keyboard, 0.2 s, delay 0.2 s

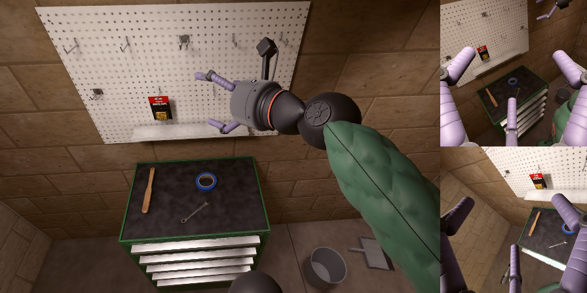R -12 267 410, -64 29 71, 74 -3 67, 102. L -318 264 85, 51 7 86, 82 -34 -46, 102. Camera 1987, 0 72 69, 100 0 0

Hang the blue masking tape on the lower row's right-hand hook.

R> f19 w9 l2 x40
